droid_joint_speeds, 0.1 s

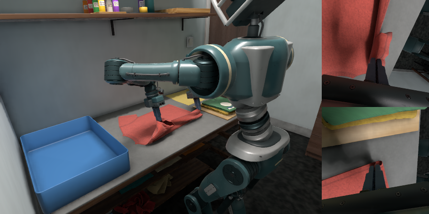R joints 63 32 -81 87 -99 97 -42, 415 -154 53, -32 -5 -95, -94 -11 33, 2. L joints 92 46 -113 106 -77 77 -28, 371 199 106, -31 -4 -95, -94 -12 31, 2. Torso joints 416. Base. Camera -380 723 570, 74 -54 -40, -60 -80 -4

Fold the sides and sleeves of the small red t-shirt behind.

[0.00, 0.00, 0.00, 0.00, 0.00, 0.00, 0.00, 0.97, 0.00, -0.01, 0.01, -0.03, 0.01, 0.01, -0.02, 1.00, 0.000, 0.000, 0.000, 0.00]
